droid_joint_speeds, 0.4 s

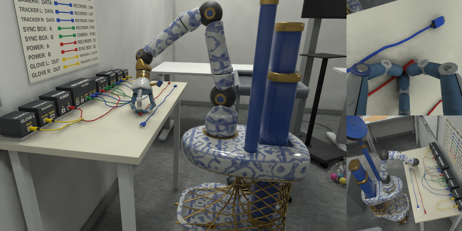R joints 11 6 12 122 37 62 -58, 388 140 807, -8 55 -83, 80 53 27, 8, tips 0 -12 132, 11 7 132, -10 6 134. Torso joints 301. Base. Camera 74 1070 1156, 18 -92 -35, -98 -19 1

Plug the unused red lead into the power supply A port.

[0.00, -0.09, -0.01, -0.09, -0.04, 0.16, 0.11, 1.00, 0.000, 0.005, -0.004, -0.003, -0.003, -0.003, 0.006, -0.001, -0.003, 0.000, 0.000, 0.000, 0.000]
